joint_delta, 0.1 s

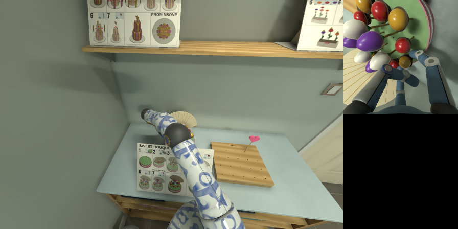R joints -33 62 8 55 -42 73 -28, 625 256 954, 28 -46 -84, 21 88 -42, 41, tips 0 28 103, 28 15 152, -23 12 150. Torso joints 594. Base. Camera 25 162 1628, 76 10 -64, 12 -99 0

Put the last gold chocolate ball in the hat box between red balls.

R500500500500500500500508t500501500i505504500m495504500
